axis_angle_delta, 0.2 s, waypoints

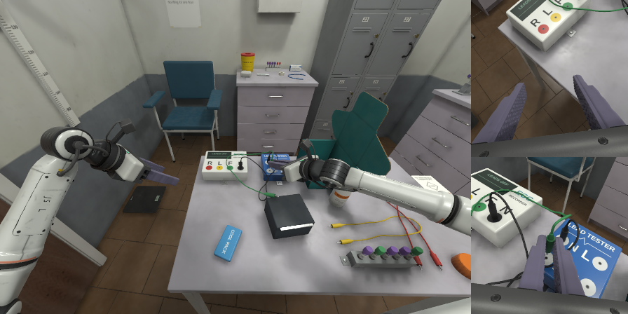R 602 -301 90, 82 22 -53, 26 -97 0, 12. L 580 91 153, 34 -48 -81, -82 -57 0, 70. Base. Camera 152 -22 553, 74 -20 -65, -26 -96 0

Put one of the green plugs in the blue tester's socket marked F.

right position: -0.1 -0.1 -0.4; gripper: 0.0
left position: 0.0 0.0 0.0
base: 0.0 0.0 0.0
